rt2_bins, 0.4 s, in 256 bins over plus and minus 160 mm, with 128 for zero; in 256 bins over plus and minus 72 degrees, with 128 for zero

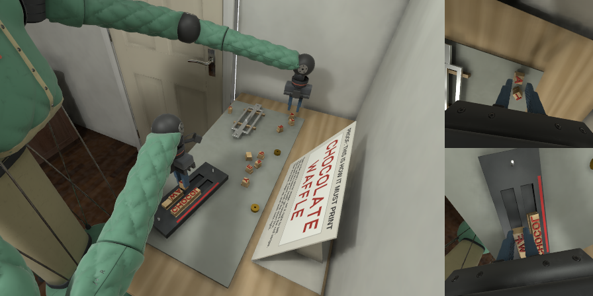R 547 -19 73, 12 -9 -99, 80 -58 15, 19. L 987 448 70, 1 0 -100, 95 -32 1, 28. Base. Camera 697 -542 709, -3 74 -67, 100 5 1

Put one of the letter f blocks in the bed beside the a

0 127 129 115 128 128 128 225 128 128 128 128 128 128 190 128 128 128
